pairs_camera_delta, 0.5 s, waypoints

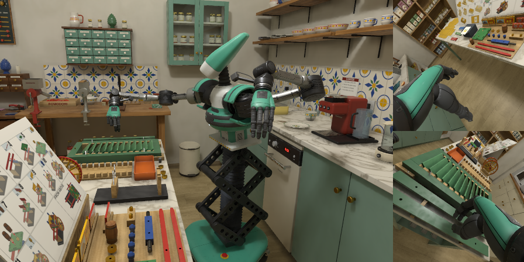R -474 -12 1681, -1 97 25, 20 25 -95, 14, tips 15 32 124, 24 62 126, 7 61 125, -10 41 66, -21 39 60. L 200 -3 953, -3 97 25, 20 -24 95, 96, tips 15 12 123, 21 -106 124, 4 -106 125, -13 -107 122, -28 -104 102. Base. Camera 1366, 2 -97 -25

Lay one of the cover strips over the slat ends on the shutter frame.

R: position x=+1 y=+16 z=+12 rotation rx=+0.0 ry=+0.6 rz=+0.1 grip=+25 thumb thumb_x=+0 thumb_y=-13 thumb_z=+0 index index_x=+0 index_y=+12 index_z=+0 middle middle_x=+0 middle_y=+13 middle_z=+0 ring ring_x=+0 ring_y=+0 ring_z=+0 little little_x=+0 little_y=+0 little_z=+0 | L: position x=-1 y=-1 z=+1 rotation rx=+0.0 ry=+0.0 rz=-0.1 | base forward=+0 left=+0 turn_left=+0.0
